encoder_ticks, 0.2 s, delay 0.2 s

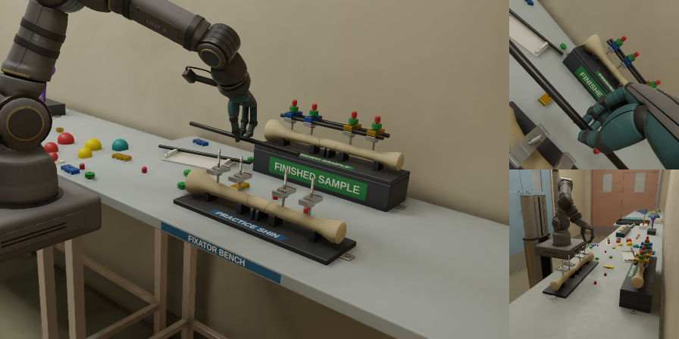R joints 14 14 -45 103 51 58 -85, 389 -285 164, 0 0 -100, 100 7 0, 6, tips 13 30 104, 20 49 105, 5 48 105. Torso joints 528. Base. Camera -409 -929 423, 76 57 -31, 62 -78 7
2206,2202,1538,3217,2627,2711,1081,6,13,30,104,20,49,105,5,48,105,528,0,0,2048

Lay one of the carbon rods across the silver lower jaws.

2371,2327,1530,3096,2708,2821,996,0,14,39,101,19,45,104,5,43,103,528,0,0,2048
